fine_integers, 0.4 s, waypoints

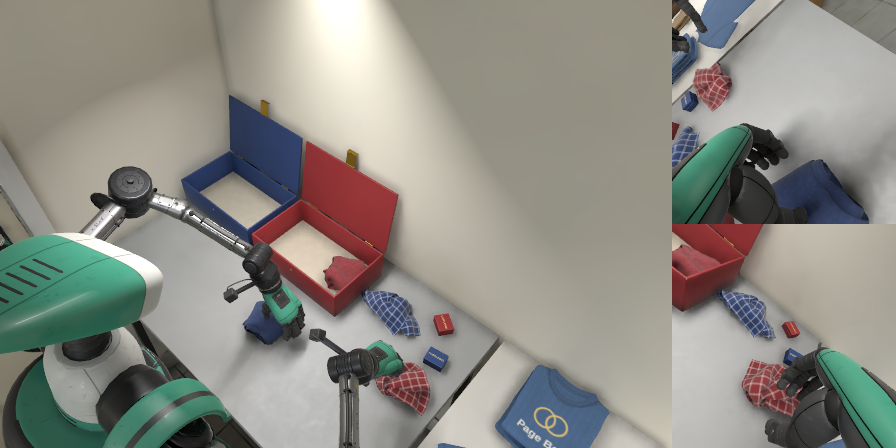R 459 -302 136, -1 1 -100, 100 0 -1, 36, tips 15 21 124, 21 72 125, 4 72 126, -13 73 122, -27 75 109. L 433 -6 51, 0 25 -97, -2 97 25, 60, tips 15 -9 124, 21 -84 125, 4 -84 125, -12 -85 121, -27 -87 109. Base. Camera 0 -621 1205, 50 47 -73, 67 -74 -1
45912,-30179,13637,-22205,-22106,19,3591,1510,2143,12434,2133,7246,12513,433,7222,12565,-1263,7304,12211,-2726,7486,10909,43290,-591,5080,286,-31146,-3976,6001,1500,-932,12428,2105,-8433,12521,359,-8433,12549,-1227,-8468,12133,-2722,-8687,10872,0,0,0

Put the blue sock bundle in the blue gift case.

45924,-30179,13633,-22206,-22105,20,3601,1499,2155,12433,2130,7329,12529,436,7217,12569,-1329,7396,12261,-2766,7431,10920,43298,-49,2800,102,-31139,-4183,6023,1505,-909,12426,2102,-8453,12521,363,-8450,12551,-1224,-8487,12134,-2720,-8692,10869,14,12,1
